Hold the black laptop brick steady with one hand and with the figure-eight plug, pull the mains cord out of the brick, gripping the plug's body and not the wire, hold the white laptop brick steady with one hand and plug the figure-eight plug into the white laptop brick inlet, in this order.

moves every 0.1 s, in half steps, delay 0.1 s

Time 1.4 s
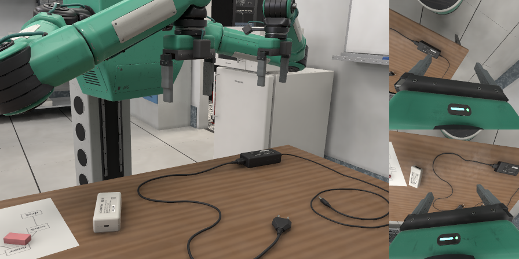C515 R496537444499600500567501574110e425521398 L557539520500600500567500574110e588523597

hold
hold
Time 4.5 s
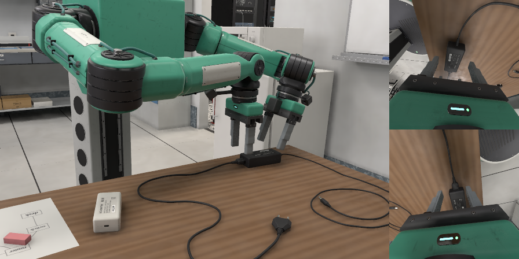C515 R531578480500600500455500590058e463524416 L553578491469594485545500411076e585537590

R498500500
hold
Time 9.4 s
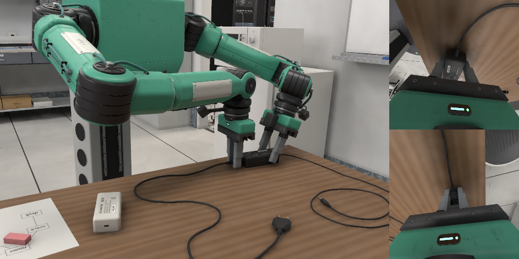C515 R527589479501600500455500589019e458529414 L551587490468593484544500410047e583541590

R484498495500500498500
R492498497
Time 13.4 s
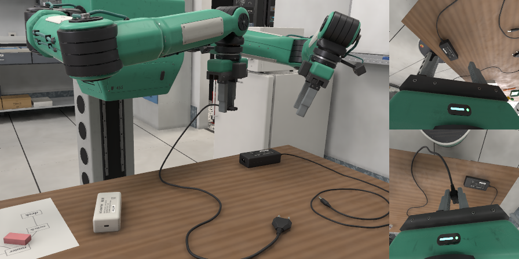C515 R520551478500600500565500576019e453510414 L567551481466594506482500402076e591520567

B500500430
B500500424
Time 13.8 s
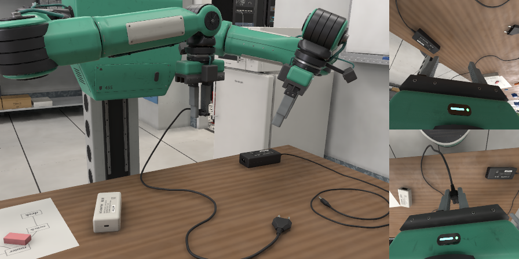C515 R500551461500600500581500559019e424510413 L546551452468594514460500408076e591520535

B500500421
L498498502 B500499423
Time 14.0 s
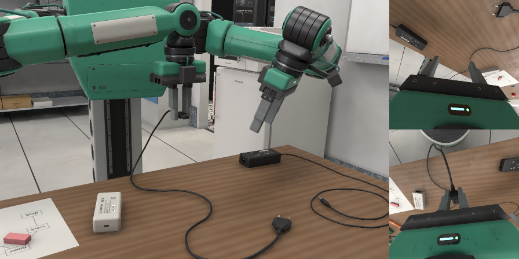C515 R491551455500600500586500552019e408510415 L537551442469594517452500412076e588520517

B500499428
B500500433
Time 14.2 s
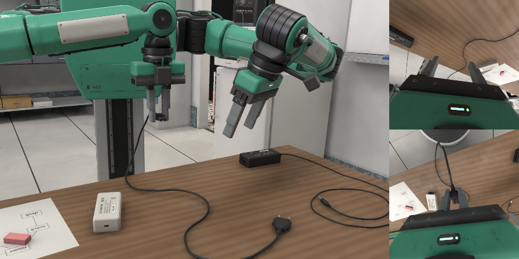C515 R480551450500600500591500541019e392510420 L523551431472594520442500418076e582520499

B500500441
B500500449
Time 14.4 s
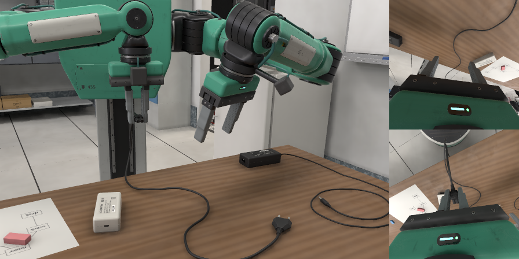C515 R469551445500600500595499532019e378510425 L510551423474594523434500425076e576520485

B500500459
B500500470
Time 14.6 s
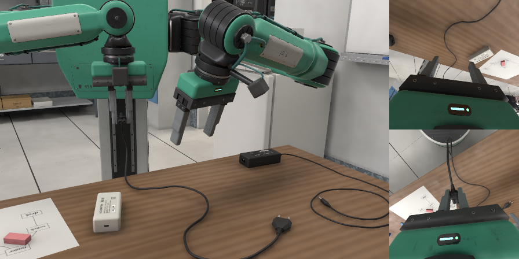C515 R460551443500600500597500524019e368510429 L500551417476594525428500430076e570520474

B500500482
B500500493
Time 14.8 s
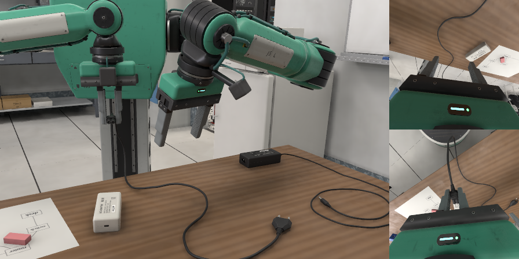C515 R454551442500600500598500519019e363510433 L492551414477594526425500434076e566520467

hold
hold
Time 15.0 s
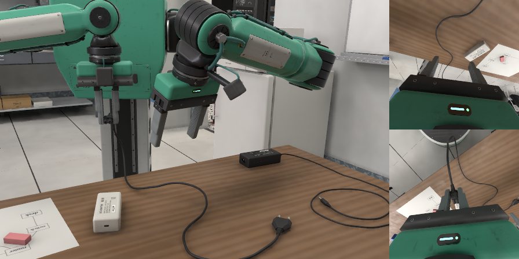C515 R453551442500600500598500518019e361510434 L491551414477594526424500435076e565520466

hold
R498500502 L496498500
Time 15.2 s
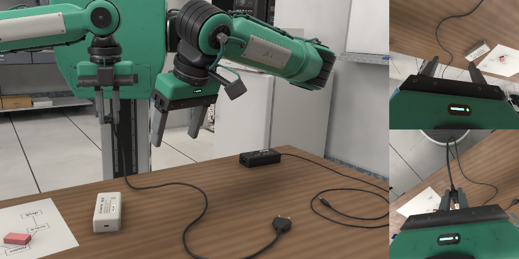C515 R454551442500600500598500518019e361510434 L492551414477594526424500435076e565520466

R500510500 L482502495500506500500
R500522498 L467508486500512500500
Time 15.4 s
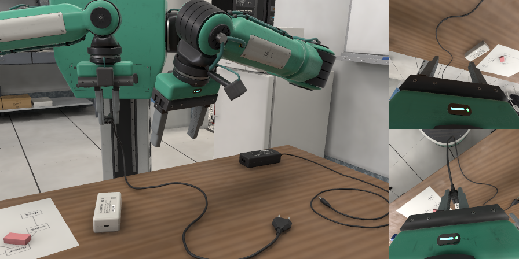C515 R453551442500600500598500518019e361510434 L492551413477594526424500435076e565520466

R500538494 L448522476500520500500
R501548490 L436534469498526500500
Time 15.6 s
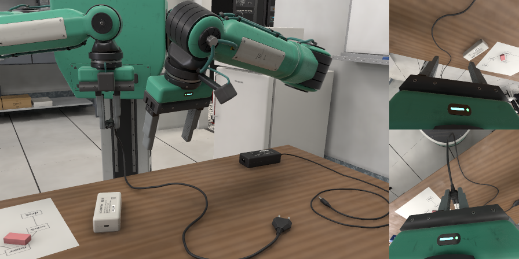C515 R454555441500600500598500518019e361511434 L487552411479594528421500439076e562520463

R501552486 L430542471498532498500e425510450
R501552482 L430546475498534498500e427492453
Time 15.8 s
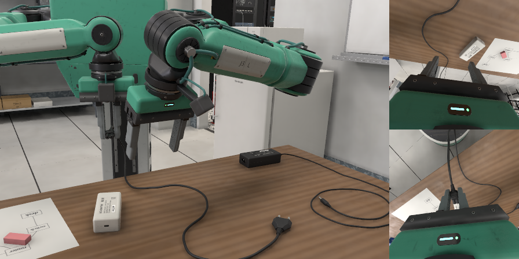C515 R454561440500600501598500518019e361514434 L480557407482594530414500448076e555522458

R501552480 L431548479498532500500e431490459
R501552482498500500500 L437552483498530500500e430504465
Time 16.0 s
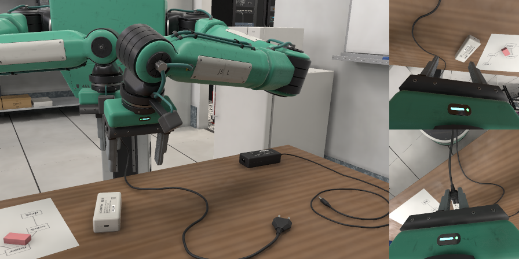C515 R455566438500600501598500518019e361517434 L473562405487594532408501460076e547521453

R501550486 L445558488498528500500
R501546490 L456558493498524500500
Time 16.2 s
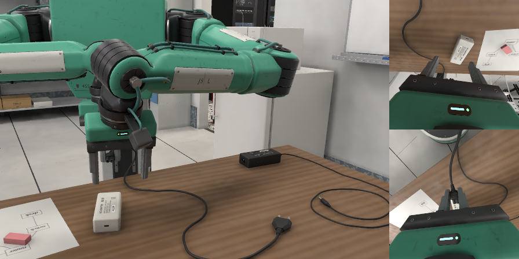C515 R455572436500600500598500518019e361519435 L466568403490594533405501470076e540521449

R500534494 L472546496498518500500
R500522500 L484530499498510500500
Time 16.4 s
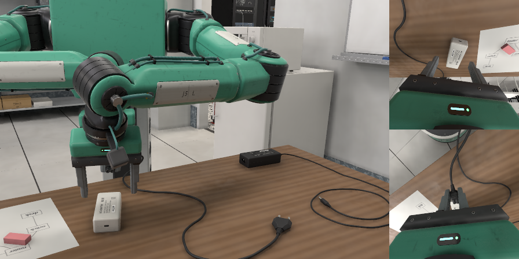C515 R455577434500600500598500518019e362522435 L462574402493594534402500478076e534524447

R500508502 L494514500498504502500
R500502500 L498504502500502502500
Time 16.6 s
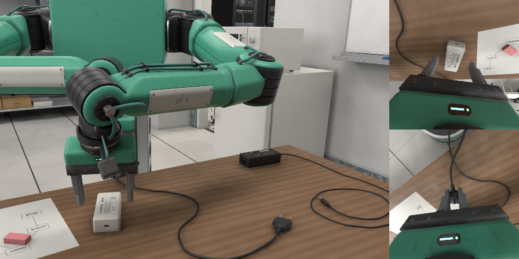C515 R455579434500600500598500518019e362523435 L461577402494594534402501481076e532526447

L500500502
hold
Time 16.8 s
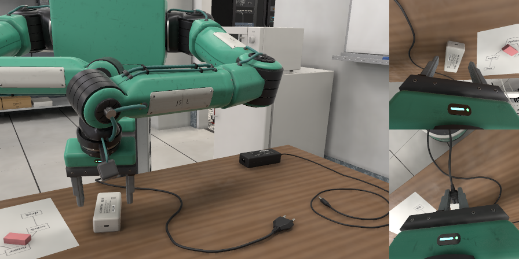C515 R455579434500600500598500518019e362524435 L461577401493594533402500482076e532526447

hold
hold
R502508504 L500506504
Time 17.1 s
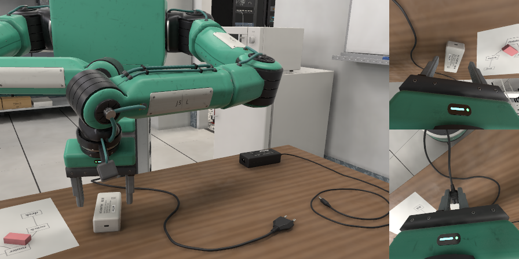C515 R455579434500600500598500518019e362524435 L461578401493594534402500482076e532526447

R504520504 L502518504
R504534504 L502532502
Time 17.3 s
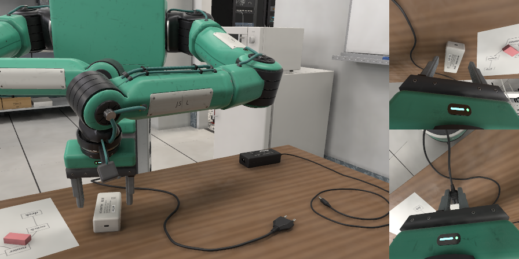C515 R456581434500600500598500518019e362524436 L461579402493594534402500482076e532526447

R506540502 L502538502
R506534498 L500534502
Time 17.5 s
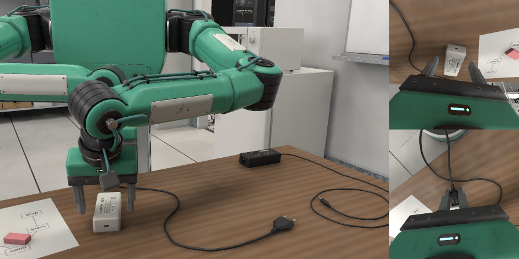C515 R456585435500600500598500518019e362526436 L461583402493594534402500482076e532528447

R504520494 L500524502
R502510496 L500512502
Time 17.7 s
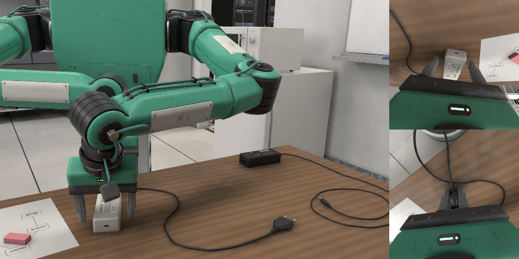C515 R457588434500600500598500518019e363528436 L461586402493594534402500482076e532530448

hold
hold
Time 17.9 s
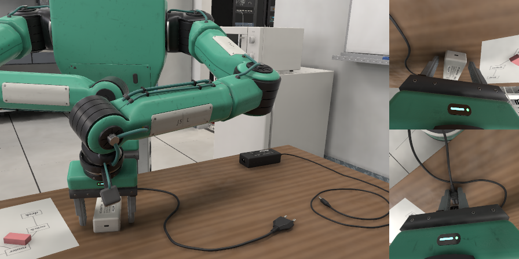C515 R457589433500600500598500518019e364529436 L461588402493594534402500482076e531531448

hold
L498498502500500500460
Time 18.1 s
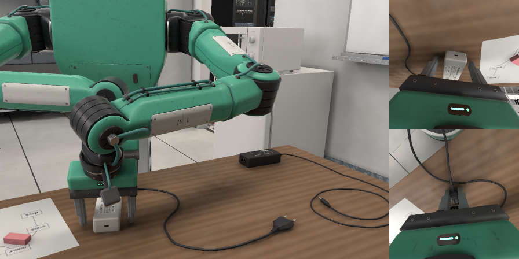C515 R457589433500600500598500518019e364529436 L461588402493594534402500482076e531531448

L498498502500500500460
L500498502500500500460
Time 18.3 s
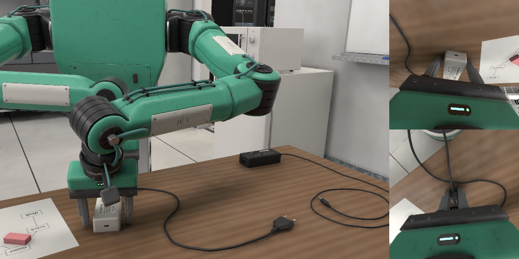C515 R457589433500600500598500518019e364529436 L461588402493594534402500482066e531531448

L500498502500500500460
L500498502500500498490
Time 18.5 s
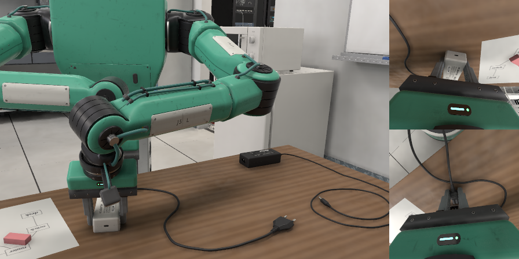C515 R457589433500600500598500518019e364529436 L461588402493594534402500482047e531531448

L500498502500500500490
L500498502500500500490
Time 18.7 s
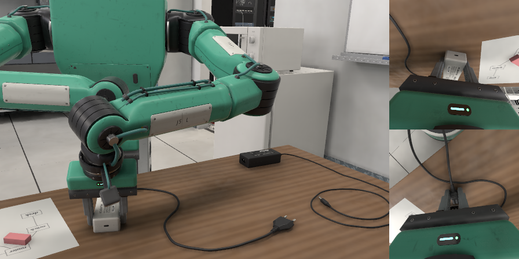C515 R457589433500600500598500518019e364529436 L461587402494594534402500482047e531531448

hold
hold
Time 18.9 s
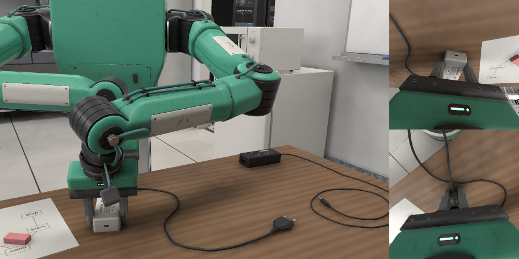C515 R457589433500600500598500518019e364529436 L461588402494594534402500482047e531531448

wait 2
R492498493
R487498487
R491496487
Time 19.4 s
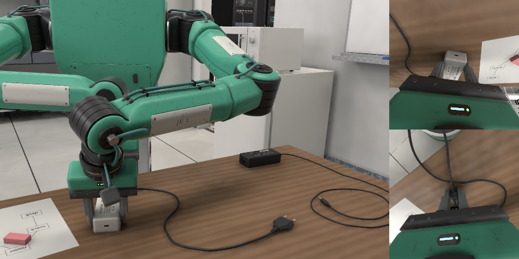C515 R457589433500600500598500518019e363529436 L461588402494594534402500482047e531531448

R497498490
R501498492
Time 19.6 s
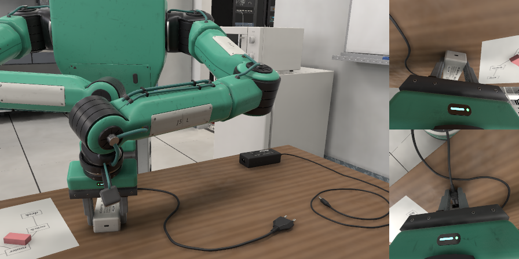C515 R456589431500600500598500518019e362528436 L461587402494594534402500482047e531531448

R500498494
R500498494
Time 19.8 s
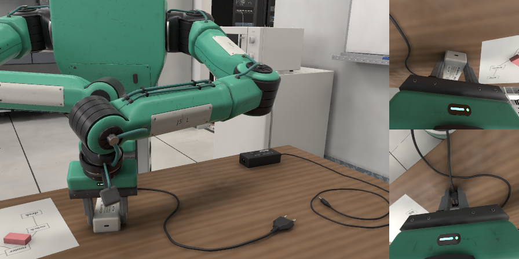C515 R456589430500600500598500518019e362528436 L461588402494594534402500482047e531531448

R500498494
R501498492
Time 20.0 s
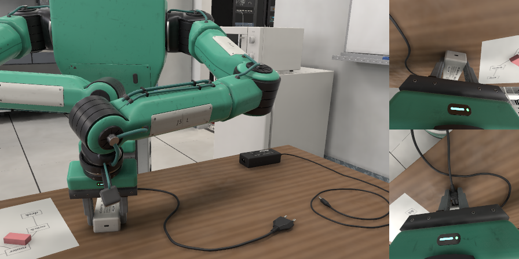C515 R456589430500600500598500518019e362528436 L461588402494594534402500482047e531531448

R501500492 L498498504
R500500494
